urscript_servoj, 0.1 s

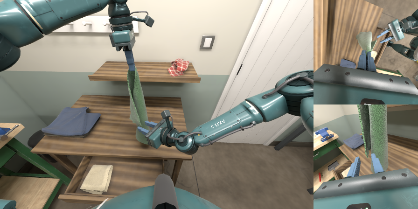R joints 95 19 -130 117 -23 -44 -57, 439 77 1034, 56 75 -34, 80 -60 -1, 34. L joints 113 23 -92 68 110 -101 -38, 534 119 1262, 0 -9 -100, -100 -9 0, 3. Torso joints 499. Base. Head 3 40. Camera 114 4 1436, 76 4 -64, 5 -100 0
servoj([1.6578, 0.3396, -2.2739, 2.0411, -0.4062, -0.7765, -1.0018]) # right
rq_move(177) # right
servoj([1.9714, 0.4051, -1.6003, 1.1783, 1.9273, -1.7592, -0.6625]) # left
rq_move(249) # left
set_torso([0.499])
set_base([0.000, 0.000, 0.0000])
set_head([0.0517, 0.6997])

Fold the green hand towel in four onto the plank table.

servoj([1.9715, 0.4041, -1.6001, 1.1767, 1.9279, -1.7605, -0.6648]) # left
rq_move(255) # left
